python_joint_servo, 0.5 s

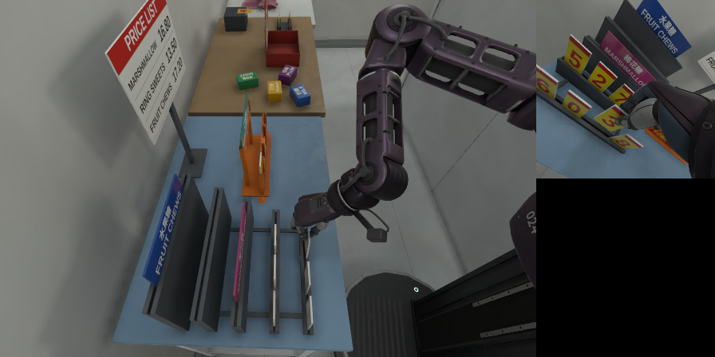R joints 100 29 -116 125 46 -69 100, 455 -20 973, 0 0 -100, 99 16 0, 0, tips 13 33 105, 20 45 106, 6 45 106, -8 34 49, -18 34 44. Torso joints 703. Base. Camera 480 228 1482, 13 -59 -80, -98 -19 -2
arm.servo_j([1.754, 0.503, -2.027, 2.175, 0.799, -1.213, 1.749])
arm.gripper.move(0.000)
arm.move_thumb(0.013, 0.033, 0.105)
arm.move_index(0.020, 0.045, 0.106)
arm.move_middle(0.006, 0.045, 0.106)
arm.move_ring(-0.008, 0.034, 0.049)
arm.move_little(-0.018, 0.034, 0.044)
torso.move(0.703)
base.move(0.000, 0.000, 0.000)

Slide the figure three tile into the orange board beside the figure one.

arm.servo_j([1.975, 0.705, -1.957, 2.145, 1.093, -1.136, 1.428])
arm.move_thumb(0.014, 0.045, 0.101)
arm.move_index(0.019, 0.039, 0.104)
arm.move_middle(0.005, 0.039, 0.104)
arm.move_ring(-0.009, 0.035, 0.048)
